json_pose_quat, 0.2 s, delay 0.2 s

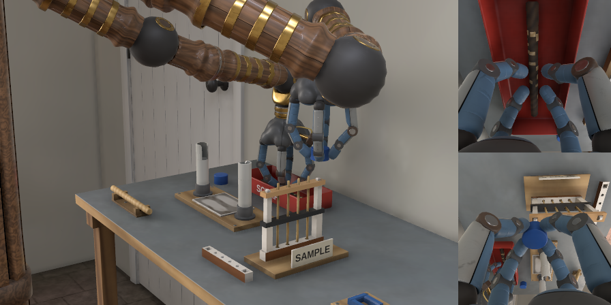R 601 -293 228, 0 0 -100, -54 84 0, 32, tips 0 -25 178, 25 0 178, 0 27 178, -26 0 178. L 810 -9 41, 0 0 -100, -84 -54 0, 35, tips 0 28 178, 27 0 178, 0 -26 177, -26 0 178. Base. Camera -627 -1276 676, 67 69 -28, 72 -70 0
{"right": {"position": [0.601, -0.293, 0.228], "rotation": [0.001, 0.284, -0.959, 0.000], "gripper": 0.032, "thumb": [0.000, -0.025, 0.178], "index": [0.025, 0.000, 0.178], "middle": [0.000, 0.027, 0.178], "ring": [-0.026, 0.000, 0.178]}, "left": {"position": [0.810, -0.009, 0.041], "rotation": [0.000, -0.878, 0.479, 0.000], "gripper": 0.035, "thumb": [0.000, 0.028, 0.178], "index": [0.027, 0.000, 0.178], "middle": [0.000, -0.026, 0.177], "ring": [-0.026, 0.000, 0.178]}, "base": [0.000, 0.000, 0.000]}

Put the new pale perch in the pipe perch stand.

{"right": {"position": [0.600, -0.294, 0.228], "gripper": 0.017, "thumb": [-0.001, 0.002, 0.163], "index": [-0.013, -0.001, 0.151], "middle": [-0.001, -0.011, 0.154], "ring": [0.012, -0.001, 0.153]}, "left": {"position": [0.802, -0.004, 0.133], "rotation": [0.002, -0.878, 0.479, 0.001], "gripper": 0.034, "thumb": [0.000, 0.028, 0.179], "index": [0.029, 0.000, 0.179], "middle": [0.000, -0.028, 0.179], "ring": [-0.028, 0.000, 0.179]}}
